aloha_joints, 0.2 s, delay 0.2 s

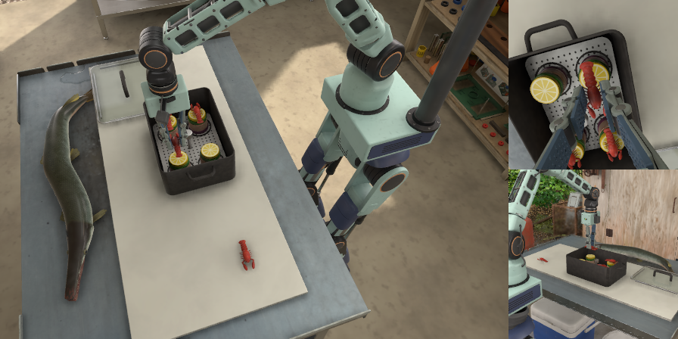R joints -15 33 -23 90 14 59 -101, 563 -10 157, 0 0 -100, 100 -1 0, 22. Torso joints 429. Base. Camera 608 697 957, -21 -56 -81, -94 33 1
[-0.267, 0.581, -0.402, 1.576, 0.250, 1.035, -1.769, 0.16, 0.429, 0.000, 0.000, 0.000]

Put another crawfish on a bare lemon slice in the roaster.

[-0.255, 0.624, -0.375, 1.599, 0.261, 0.967, -1.796, 0.15, 0.429, 0.000, 0.000, 0.000]
